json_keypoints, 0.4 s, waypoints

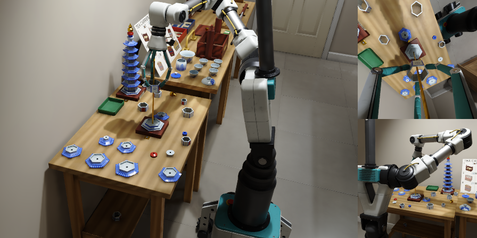R 503 -78 235, 0 23 -97, -47 86 20, 50, tips 0 -30 199, 27 16 199, -27 16 199. Base. Camera 96 1237 979, 18 -81 -55, -97 -25 6
{"arm": {"points": [502.3, -105.3, 352.1, 519.0, -108.0, 228.2, 486.1, -48.2, 242.1], "thumb": [0.0, -30.4, 199.0], "index": [27.4, 16.0, 199.1], "middle": [-27.1, 16.3, 199.2]}, "base": [0.0, 0.0, 0.000]}

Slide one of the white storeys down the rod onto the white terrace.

{"arm": {"points": [501.1, -107.0, 233.2, 514.4, -101.3, 110.9, 488.3, -54.2, 122.7], "thumb": [0.0, -18.4, 196.4], "index": [13.7, 8.1, 195.4], "middle": [-13.7, 7.5, 195.3]}, "base": [0.0, 0.4, 0.000]}
